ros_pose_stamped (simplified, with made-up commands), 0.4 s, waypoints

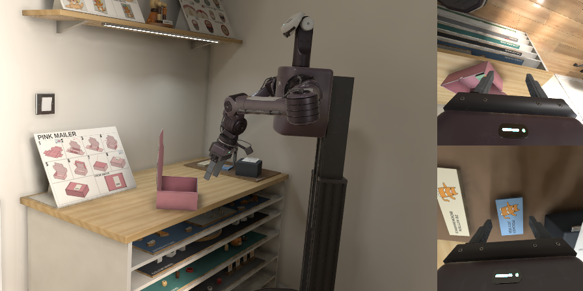R 297 -593 44, 0 0 -100, -93 37 0, 82. L 391 250 181, 34 -8 -94, 40 92 6, 70. Base. Camera 423 1802 569, -3 -98 -18, -100 2 7
right_pose: {position: {x: 0.2967, y: -0.5930, z: 0.0439}, orientation: {x: 0.561, y: -0.828, z: 0.001, w: 0.001}}
right_gripper: {position: 0.0817}
left_pose: {position: {x: 0.3906, y: 0.2495, z: 0.1807}, orientation: {x: 0.205, y: 0.963, z: -0.004, w: 0.176}}
left_gripper: {position: 0.0704}
base: {forward: 0.0000, left: 0.0000, turn_left: 0.000}

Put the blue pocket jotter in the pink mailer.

right_pose: {position: {x: 0.2958, y: -0.5924, z: 0.0228}, orientation: {x: 0.561, y: -0.828, z: -0.001, w: -0.001}}
left_pose: {position: {x: 0.3905, y: 0.2499, z: 0.1806}, orientation: {x: 0.205, y: 0.963, z: -0.005, w: 0.177}}
base: {forward: 0.0000, left: 0.0001, turn_left: 0.000}
